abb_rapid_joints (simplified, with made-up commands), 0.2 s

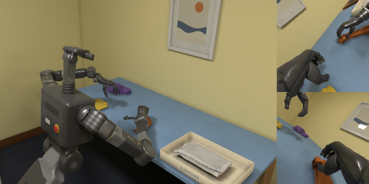R joints 49 28 -56 96 -163 20 -148, 599 20 831, 52 46 -72, 54 48 70, 29, tips 15 25 124, 21 69 125, 4 69 125, -13 69 122, -27 71 109. L joints 85 71 -73 111 82 -50 9, 524 270 922, 15 -9 -98, -83 52 -18, 44, tips 15 -17 124, 21 -76 125, 4 -76 125, -13 -76 122, -28 -79 110. Torso joints 208. Base. Camera -576 -1152 1721, 64 66 -40, 73 -69 3
T_ROB_R: MoveAbsJ [49.1,27.6,-56.3,95.9,-162.9,20.5,-148.2], v10, fine, tool0;
T_ROB_R: g_MoveTo 29.4;
T_ROB_R: Set_thumb [15.0,24.5,124.0];
T_ROB_R: Set_index [21.2,69.0,124.9];
T_ROB_R: Set_middle [4.4,68.9,124.9];
T_ROB_R: Set_ring [-12.6,69.0,121.5];
T_ROB_R: Set_little [-27.4,71.3,108.7];
T_ROB_L: MoveAbsJ [85.5,71.3,-73.1,110.8,82.0,-49.8,8.7], v10, fine, tool0;
T_ROB_L: g_MoveTo 43.8;
T_ROB_L: Set_thumb [14.9,-17.4,124.4];
T_ROB_L: Set_index [21.1,-76.0,125.5];
T_ROB_L: Set_middle [4.2,-76.4,125.4];
T_ROB_L: Set_ring [-12.9,-76.3,121.5];
T_ROB_L: Set_little [-27.7,-78.6,109.5];
Set_torso [208.4];
Set_base [0.0,0.0,0.0];

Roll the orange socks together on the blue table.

T_ROB_R: MoveAbsJ [48.2,29.8,-56.0,98.9,-162.6,21.6,-147.8], v80, fine, tool0;
T_ROB_R: g_MoveTo 29.3;
T_ROB_R: Set_thumb [15.0,24.2,123.8];
T_ROB_R: Set_index [21.2,68.9,124.9];
T_ROB_R: Set_middle [4.5,69.5,124.8];
T_ROB_R: Set_ring [-12.5,69.1,121.5];
T_ROB_R: Set_little [-27.3,71.4,108.7];
T_ROB_L: MoveAbsJ [85.5,71.3,-73.1,110.9,82.0,-49.9,8.7], v10, fine, tool0;
T_ROB_L: g_MoveTo 44.1;
T_ROB_L: Set_thumb [15.1,-16.9,124.3];
T_ROB_L: Set_index [21.1,-76.2,125.5];
T_ROB_L: Set_middle [4.1,-76.0,125.2];
T_ROB_L: Set_ring [-12.9,-76.4,121.5];
T_ROB_L: Set_little [-27.6,-78.7,109.5];
Set_base [0.1,0.0,0.0];
